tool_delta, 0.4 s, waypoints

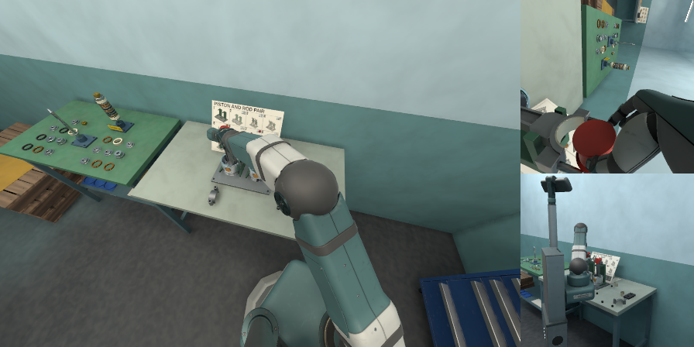R -167 539 594, 17 58 80, -97 -3 22, 28, tips 15 17 124, 15 75 125, 6 44 63. Base. Head 40 55. Camera 841, 0 82 57, 100 0 0

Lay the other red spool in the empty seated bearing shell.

R500500502501501499485t501513498i502487498m500500501 B500500500
